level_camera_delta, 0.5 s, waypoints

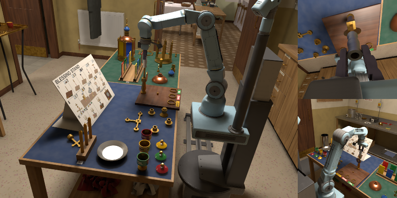R 1 461 1365, 0 100 0, 17 0 99, 26. Base. Camera 731, 3 48 88, 100 -6 0

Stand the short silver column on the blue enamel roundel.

R500556500500500500491 B500500500
